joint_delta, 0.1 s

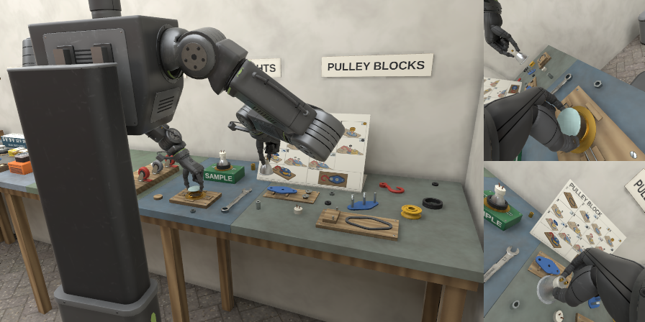R joints 7 54 -34 128 13 -81 69, 423 -261 173, 0 0 -100, 95 -31 0, 9, tips 13 25 104, 13 55 105, 5 38 54, -8 35 48, -18 35 44. L joints 74 18 -127 75 -40 24 96, 437 16 47, -1 0 -100, 17 99 0, 29, tips 11 -11 105, 13 -68 106, 5 -38 54, -9 -35 48, -18 -35 44. Torso joints 922. Base. Camera -649 -507 543, 91 28 -32, 28 -96 -5

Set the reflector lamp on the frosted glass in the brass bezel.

R500500500500500500500491t500506498i501494499m500500500r500500500l500500500 L480495507478501503486485t500492500i500507499m500500500r500500500l500501501 B500500500
